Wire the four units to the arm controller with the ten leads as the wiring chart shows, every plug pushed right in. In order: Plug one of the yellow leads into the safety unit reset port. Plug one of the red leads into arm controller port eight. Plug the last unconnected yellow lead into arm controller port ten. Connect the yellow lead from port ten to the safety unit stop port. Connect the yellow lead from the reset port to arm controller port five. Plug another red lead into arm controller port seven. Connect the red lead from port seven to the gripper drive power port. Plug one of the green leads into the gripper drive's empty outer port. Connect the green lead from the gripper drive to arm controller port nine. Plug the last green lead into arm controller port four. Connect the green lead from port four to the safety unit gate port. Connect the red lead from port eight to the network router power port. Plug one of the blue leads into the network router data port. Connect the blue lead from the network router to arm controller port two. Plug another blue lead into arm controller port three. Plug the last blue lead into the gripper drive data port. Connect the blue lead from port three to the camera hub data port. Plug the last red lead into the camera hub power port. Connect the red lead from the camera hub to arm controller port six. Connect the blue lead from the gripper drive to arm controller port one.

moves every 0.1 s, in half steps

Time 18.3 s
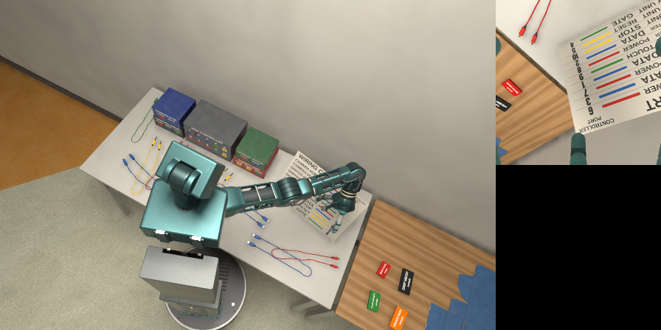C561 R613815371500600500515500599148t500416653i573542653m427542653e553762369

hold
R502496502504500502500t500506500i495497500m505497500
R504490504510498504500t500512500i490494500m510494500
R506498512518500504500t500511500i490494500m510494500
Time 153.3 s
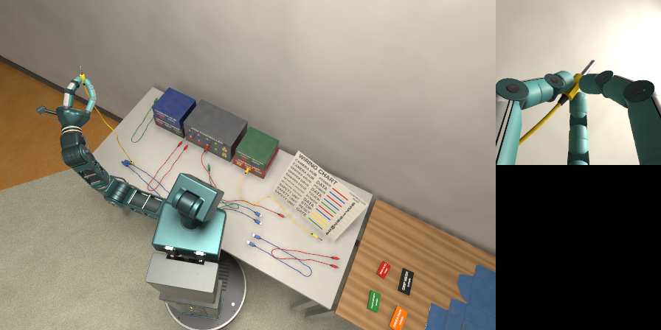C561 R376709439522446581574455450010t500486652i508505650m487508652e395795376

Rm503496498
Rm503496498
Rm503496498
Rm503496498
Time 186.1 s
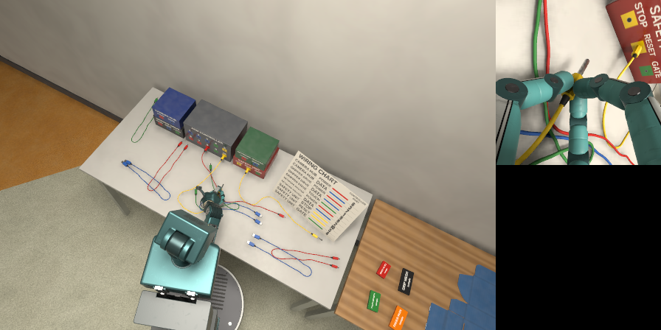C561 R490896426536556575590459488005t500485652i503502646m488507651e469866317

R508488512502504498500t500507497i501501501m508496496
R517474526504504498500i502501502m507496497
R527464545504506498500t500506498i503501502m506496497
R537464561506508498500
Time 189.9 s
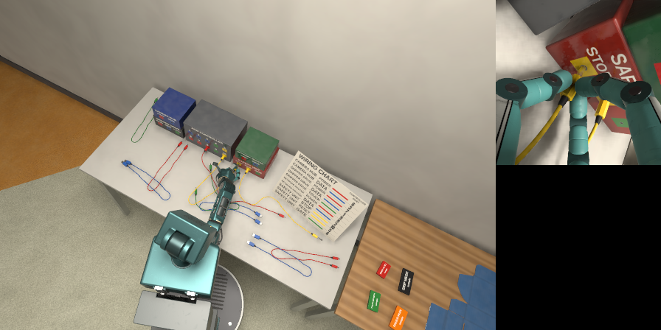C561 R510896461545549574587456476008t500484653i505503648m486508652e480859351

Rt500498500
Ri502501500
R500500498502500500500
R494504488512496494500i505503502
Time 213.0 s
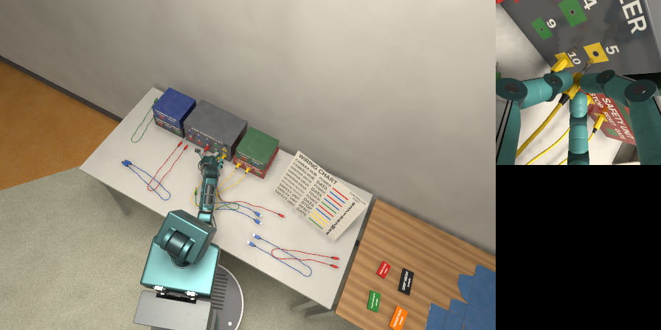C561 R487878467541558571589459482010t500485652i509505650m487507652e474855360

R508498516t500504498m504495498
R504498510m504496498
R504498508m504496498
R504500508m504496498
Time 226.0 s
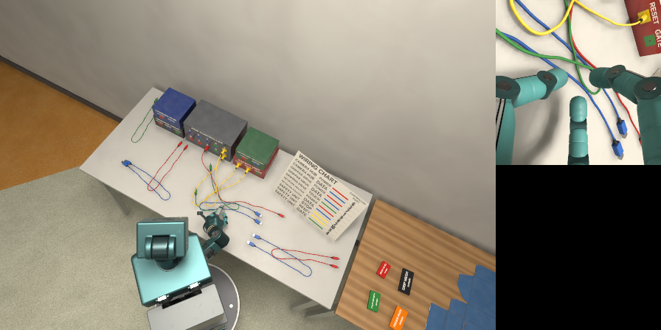C561 R488894399524556579591459502025t500479652i518511652m482511652e444865307

R498500500 B539503580
B539503580
B540503581
B540503581
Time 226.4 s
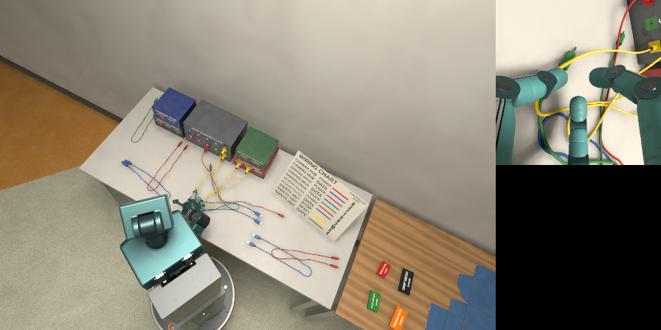C561 R454894417504556583588459524025t500479652i518511652m482511652e433865318

B539503579
B537503576
B535503571
B533502566
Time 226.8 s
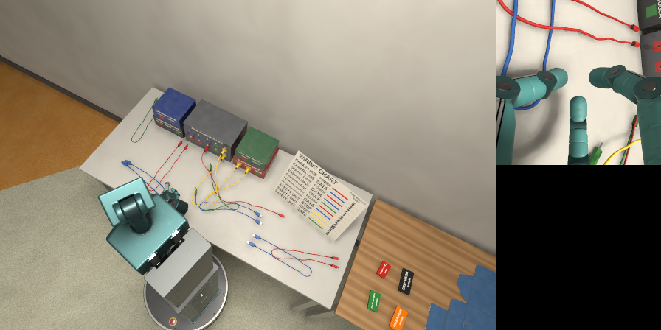C561 R419895427485556581580459543025t500479652i518511652m482511652e421865325

B530502560
B527502555
B523502546
B519501538
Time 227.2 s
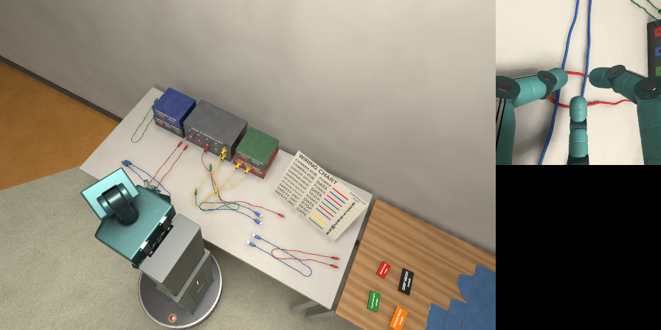C561 R394895429472556578572459556025t500479652i518511652m482511652e412865329

B515501529
B511501522
B506501513
R504500500 B503501503
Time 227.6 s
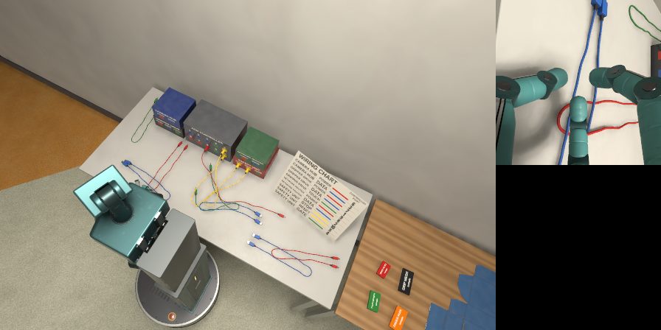C561 R385895429468556576569459559025t500479652i518511652m482511652e407865330

B505501493
B510500482
R498500502 B516500471
B523500460
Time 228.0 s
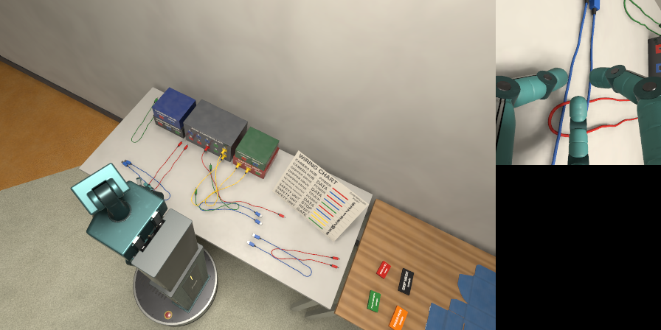C561 R387894433472556578572459555025t500479652i518511652m482511652e404865333

R498502504 B529499450
B533499439
B537498433
R502500500500502500500 B542497426
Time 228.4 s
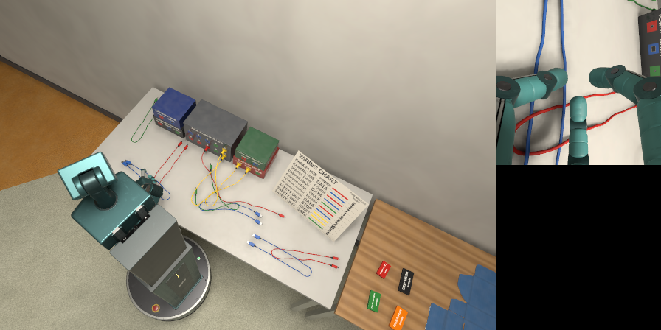C561 R392894446486556582581459542025t500479652i518511652m482511652e392865344

B545497421
B546496419
R500500502 B547496416
B547496418
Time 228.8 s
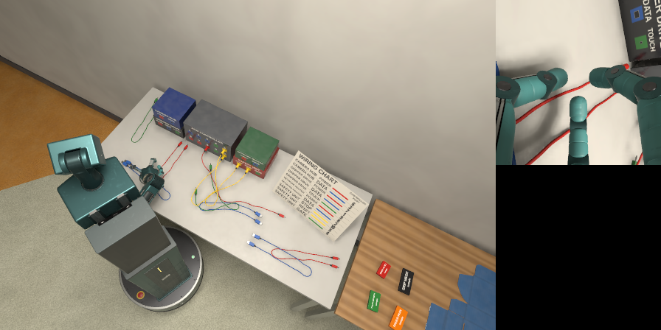C561 R402894463507556583589459521025t500479652i518511652m482511652e379865362

B547496419
B546496421
B544496426
B541496432
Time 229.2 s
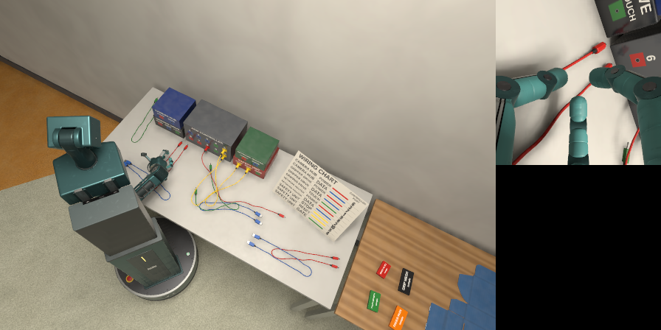C561 R417894475526556579591459500025t500479652i518511652m482511652e370865384

B537497440
B532497448
B527498457
R500500498 B522498467
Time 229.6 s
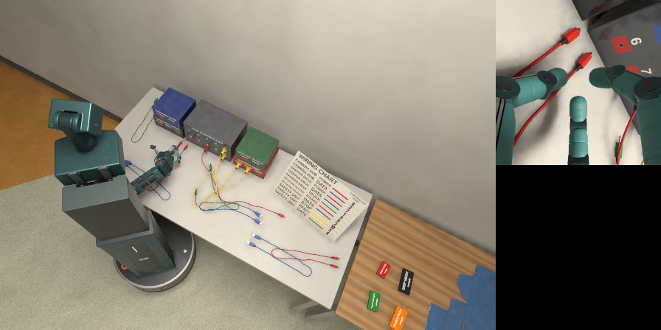C561 R428894482537556574590459486025t500479652i518511652m482511652e367865400

R498500500 B515499477
B508499486
R498498498500498500500
hold
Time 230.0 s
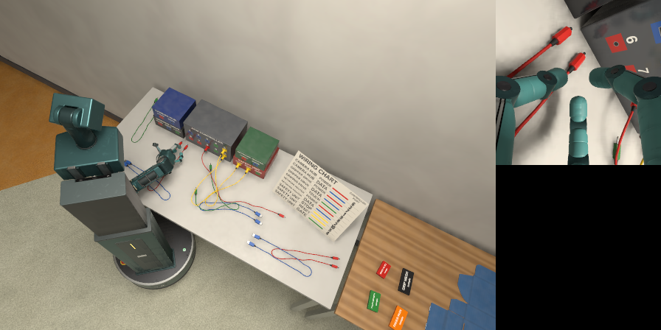C561 R430895484539556573590459484025t500479652i518511652m482511652e367865405

hold
hold
hold
R510508518 B500500500
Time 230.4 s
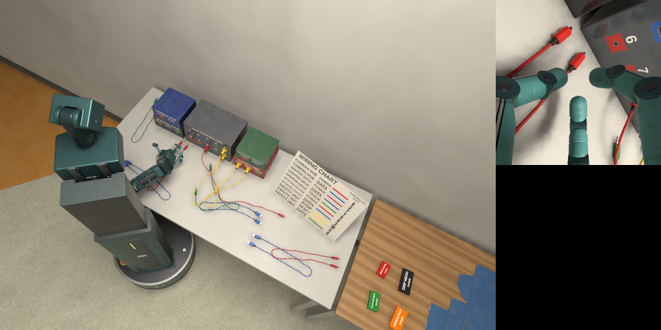C561 R430895484539556573590459484025t500479652i518511652m482511652e367865405

R523516534
R529520545500502500500
R529522545
R521522536
